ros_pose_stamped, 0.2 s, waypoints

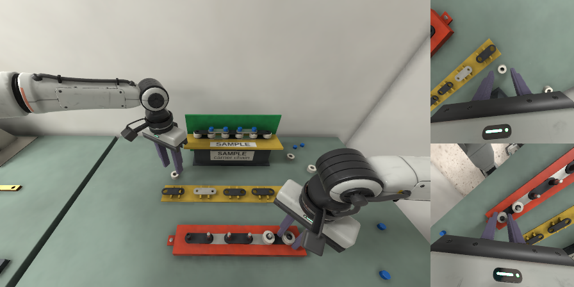R 308 -162 39, 0 0 -100, 64 77 0, 27. L 483 191 59, 0 0 -100, 41 91 0, 48. Base. Camera 153 9 484, 73 8 -68, 11 -99 0
right_pose: {position: {x: 0.3079, y: -0.1617, z: 0.0387}, orientation: {x: 0.338, y: 0.941, z: -0.002, w: 0.000}}
right_gripper: {position: 0.0275}
left_pose: {position: {x: 0.4835, y: 0.1907, z: 0.0587}, orientation: {x: -0.210, y: -0.978, z: 0.000, w: 0.000}}
left_gripper: {position: 0.0482}
base: {forward: 0.0000, left: 0.0000, turn_left: 0.000}

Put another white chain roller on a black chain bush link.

right_pose: {position: {x: 0.3080, y: -0.1615, z: 0.0384}, orientation: {x: 0.338, y: 0.941, z: -0.001, w: 0.001}}
right_gripper: {position: 0.0364}
left_pose: {position: {x: 0.4835, y: 0.1907, z: 0.0207}, orientation: {x: -0.206, y: -0.978, z: -0.002, w: 0.000}}
base: {forward: 0.0003, left: 0.0000, turn_left: 0.000}
